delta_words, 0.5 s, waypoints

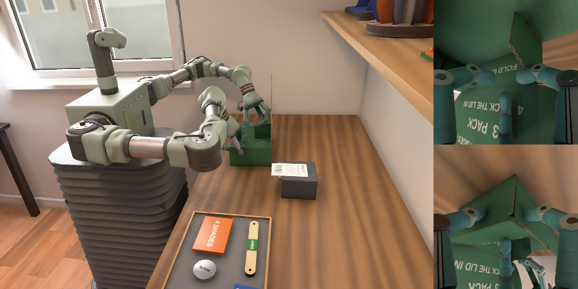R 40 548 1037, 34 91 23, -29 -13 95, 59, tips 0 -39 145, 31 17 141, -33 19 146. L 158 536 1204, 31 81 -50, 35 40 85, 32, tips 0 24 133, 21 -12 133, -20 -12 133. Base. Camera 622, -3 46 89, 100 7 0

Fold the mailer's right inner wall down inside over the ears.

R right 2 down 9 away 5 tipnear 13 cw 5 tipleft 6 close 14t500503499i498499500m500500500 L down 9 tipnear 1 tipleft 1 open 5t500507504i500500499m500500500 B500500500
